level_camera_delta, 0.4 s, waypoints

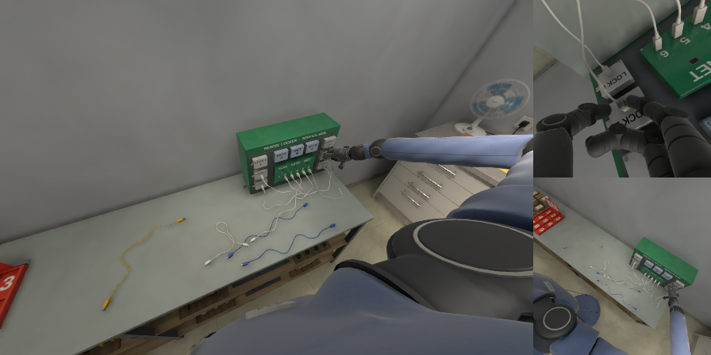R 392 736 861, -26 68 68, -90 -42 8, 1, tips 0 -28 170, 15 15 178, -15 -25 119. Base. Head -24 47. Camera 926, 0 73 68, 100 1 0

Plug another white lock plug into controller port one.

R514457453500495500501t500500500i500500501m500500500 B500500500
